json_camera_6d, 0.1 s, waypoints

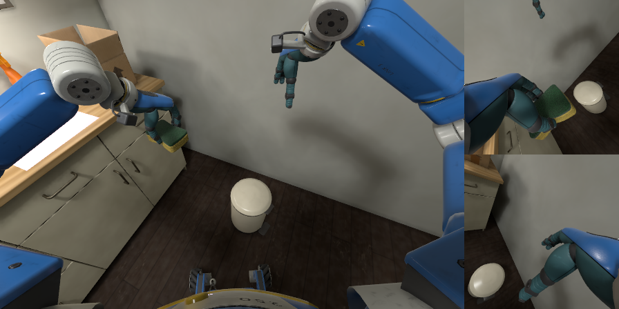R 135 -169 467, 0 64 76, -5 -76 64, 96, tips 15 -12 123, 21 106 124, 4 106 125. L -173 -61 479, -1 64 76, -54 64 -55, 41, tips 15 -14 125, 21 -71 126, 4 -71 126. Base. Head -3 50. Camera 1346, 0 -64 -77
{"right": {"position": [0.135, -0.169, 0.467], "rotation": [-0.999, 0.039, -0.033, -0.051, -0.764, 0.643], "gripper": 0.096, "thumb": [0.015, -0.012, 0.123], "index": [0.021, 0.106, 0.124], "middle": [0.004, 0.106, 0.125]}, "left": {"position": [-0.173, -0.061, 0.479], "rotation": [0.845, 0.413, -0.341, -0.535, 0.644, -0.547], "gripper": 0.041, "thumb": [0.015, -0.014, 0.125], "index": [0.021, -0.071, 0.126], "middle": [0.004, -0.071, 0.126]}, "base": [0.000, 0.000, 0.000], "head": [-0.051, 0.871]}

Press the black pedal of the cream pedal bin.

{"right": {"position": [0.135, -0.144, 0.498], "rotation": [-0.999, 0.039, -0.033, -0.051, -0.764, 0.643], "gripper": 0.096, "thumb": [0.015, -0.012, 0.123], "index": [0.021, 0.106, 0.124], "middle": [0.004, 0.106, 0.125]}, "left": {"position": [-0.173, -0.035, 0.509], "rotation": [0.849, 0.405, -0.340, -0.528, 0.653, -0.543], "gripper": 0.026, "thumb": [0.015, -0.022, 0.124], "index": [0.021, -0.067, 0.126], "middle": [0.005, -0.067, 0.125]}, "base": [0.000, 0.000, 0.000], "head": [-0.060, 0.878]}
